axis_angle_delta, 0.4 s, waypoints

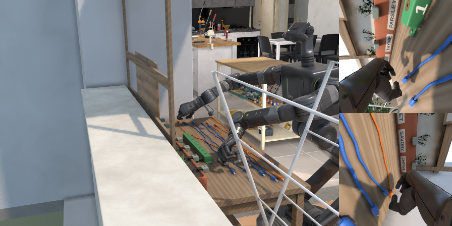R 587 -411 34, 13 -68 -73, 98 20 0, 9, tips 17 29 105, 18 63 106, 7 44 73, -10 40 65, -21 39 59. L 592 321 33, -4 69 -72, -100 -6 0, 9, tips 17 -29 105, 18 -62 106, 6 -43 73, -10 -41 65, -22 -39 59. Base. Camera 1185 1647 685, -23 -93 -27, -97 25 -4

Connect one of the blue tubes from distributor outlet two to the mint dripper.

right position: -0.6 -0.3 -0.1; rotation: -0.99 -0.15 0.00 4.5; gripper: 1.1; thumb: 0.0 -0.1 0.2; index: -0.1 0.4 0.2; middle: 0.0 0.0 0.1; ring: 0.0 0.0 0.1; little: 0.0 0.0 0.1
left position: -0.7 0.2 0.0; rotation: 0.99 0.17 0.01 4.6; gripper: 1.2; thumb: 0.0 0.2 0.1; index: -0.1 -0.3 0.1; middle: 0.0 0.0 0.1; ring: 0.0 0.0 0.1; little: 0.0 0.0 0.1
base: 0.0 0.0 0.0
